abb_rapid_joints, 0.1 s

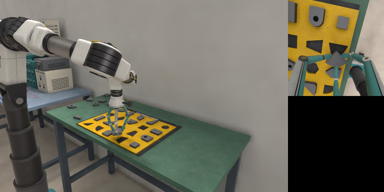R joints 44 78 -71 111 -109 69 55, 355 -362 53, 0 0 -100, -94 33 0, 37, tips 0 -23 198, 21 13 199, -23 14 199. Torso joints 515. Base. Camera -311 -1096 572, 73 61 -31, 64 -77 0
MoveAbsJ [44.4,78.1,-71.4,111.1,-108.9,69.1,54.6], vmax, fine, tool0;
g_MoveTo 37.2;
Set_thumb [0.0,-22.6,198.2];
Set_index [21.5,13.0,198.8];
Set_middle [-23.4,13.9,199.4];
Set_torso [515.3];
Set_base [0.0,0.0,0.0];

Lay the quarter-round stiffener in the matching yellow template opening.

MoveAbsJ [46.6,68.0,-71.9,115.3,-114.3,76.6,50.3], vmax, fine, tool0;
g_MoveTo 22.4;
Set_thumb [0.0,-0.6,191.2];
Set_index [-9.4,-3.4,186.8];
Set_middle [8.7,-6.0,186.3];
Set_base [0.1,-0.1,0.0];
